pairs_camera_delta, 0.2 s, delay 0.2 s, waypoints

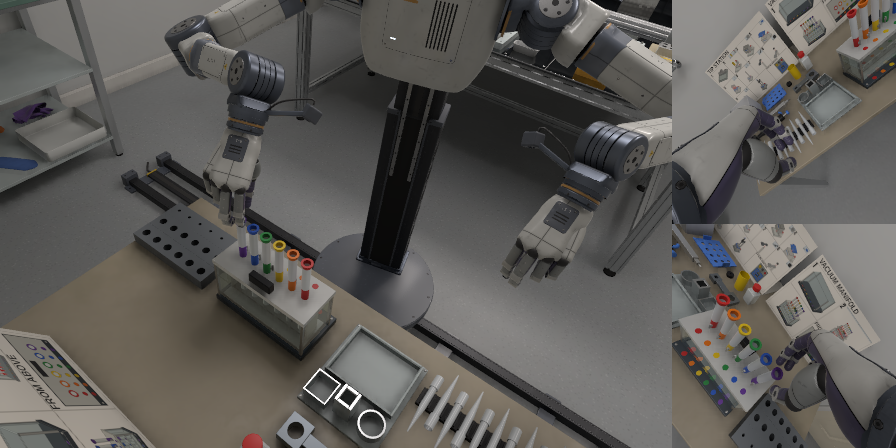R -163 -24 796, -13 68 72, -25 68 -69, 30, tips 15 24 125, 24 69 126, 6 69 125, -10 41 62, -21 40 57. L 294 74 743, -9 70 70, 67 -48 57, 16, tips 15 -31 124, 24 -62 125, 7 -63 125, -10 -40 66, -21 -39 59. Camera 1593, 9 -70 -71

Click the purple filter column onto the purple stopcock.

R: position x=+2 y=+0 z=+19 rotation rx=+0.1 ry=+0.0 rz=+0.0 grip=-1 thumb thumb_x=+0 thumb_y=-1 thumb_z=+0 index index_x=+0 index_y=+0 index_z=+0 middle middle_x=+0 middle_y=+0 middle_z=+0 ring ring_x=+0 ring_y=+0 ring_z=+4 little little_x=+1 little_y=-1 little_z=+2 | L: position x=+0 y=-1 z=-1 grip=-1 thumb thumb_x=+0 thumb_y=+0 thumb_z=+0 index index_x=+0 index_y=+0 index_z=+0 middle middle_x=+0 middle_y=+1 middle_z=+0 little little_x=+0 little_y=+0 little_z=+0
